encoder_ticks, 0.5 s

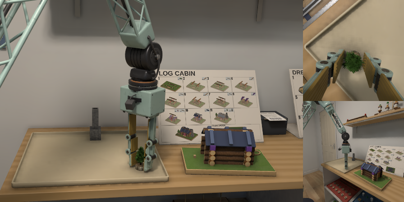R joints 45 31 119 1 30 0, 486 -459 856, 1 0 -100, 72 69 1, 46. Torso joints 18. Base. Camera -664 -278 1355, 95 -17 -25, -17 -98 3
2564,2401,3404,2055,2385,2051,46,18,0,0,2048

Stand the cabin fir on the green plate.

2564,2401,3404,2055,2386,2051,30,18,0,0,2048
